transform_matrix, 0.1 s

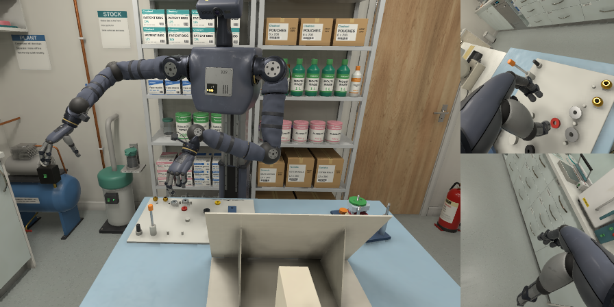R 475 -541 185, 0 0 -100, 91 -42 0, 96, tips 15 -12 123, 21 106 124, 4 106 125, -13 107 122, -28 104 102. L 404 -58 105, 1 1 -100, -97 24 0, 43, tips 15 -17 125, 24 -76 125, 6 -76 125, -10 -40 66, -22 -39 60. Base. Camera 1217 436 615, -88 -30 -37, -33 94 1
right matrix: 0.424 0.906 0.002 0.475 0.906 -0.424 -0.002 -0.541 -0.001 0.003 -1.000 0.185; gripper: 0.096; thumb: 0.015 -0.012 0.123; index: 0.021 0.106 0.124; middle: 0.004 0.106 0.125; ring: -0.013 0.107 0.122; little: -0.028 0.104 0.102
left matrix: -0.240 -0.971 0.007 0.404 -0.971 0.240 0.011 -0.058 -0.012 -0.005 -1.000 0.105; gripper: 0.043; thumb: 0.015 -0.017 0.125; index: 0.024 -0.076 0.125; middle: 0.006 -0.076 0.125; ring: -0.010 -0.040 0.066; little: -0.022 -0.039 0.060
base: 0.000 0.000 0.000

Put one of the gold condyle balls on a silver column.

right matrix: 0.424 0.906 0.002 0.475 0.906 -0.424 -0.002 -0.541 -0.001 0.002 -1.000 0.185
left matrix: -0.364 -0.931 0.006 0.385 -0.931 0.364 0.001 -0.107 -0.004 -0.005 -1.000 0.085; index: 0.024 -0.076 0.126; little: -0.021 -0.039 0.060
